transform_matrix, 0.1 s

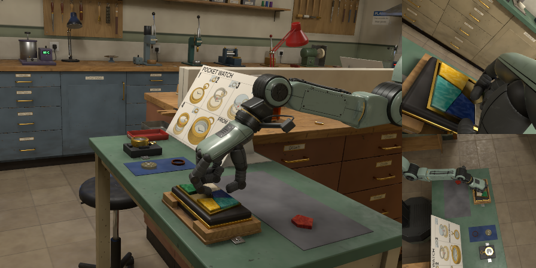R 715 -119 47, 0 0 -100, 99 -15 0, 20, tips 22 29 129, 23 83 130, 8 52 89, -14 48 79. Base. Camera 1174 583 404, -48 -84 -26, -87 49 6
matrix: 0.154 0.988 -0.005 0.715 0.988 -0.154 0.001 -0.119 0.001 -0.005 -1.000 0.047; gripper: 0.020; thumb: 0.022 0.029 0.129; index: 0.023 0.083 0.130; middle: 0.008 0.052 0.089; ring: -0.014 0.048 0.079
base: 0.000 0.000 0.000

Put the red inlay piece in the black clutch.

matrix: 0.137 0.991 -0.005 0.711 0.991 -0.137 0.001 -0.116 0.001 -0.005 -1.000 0.059; index: 0.022 0.083 0.130; ring: -0.014 0.049 0.079
